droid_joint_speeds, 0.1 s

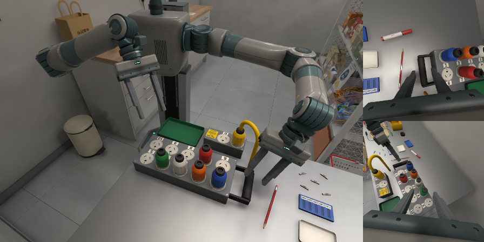R joints 90 2 -67 100 -111 89 45, 582 200 273, 37 42 -83, 76 -65 0, 64. L joints 83 76 -81 83 -76 77 3, 604 562 98, 22 -30 -93, -8 -95 29, 52. Torso joints 677. Camera 1000 440 646, -71 -24 -66, -31 95 -2

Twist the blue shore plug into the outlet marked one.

[-0.03, -0.01, 0.01, 0.01, -0.03, 0.02, 0.00, 0.50, 0.44, -0.04, 0.00, -0.07, 0.03, 0.42, 0.10, 0.60, 0.007]
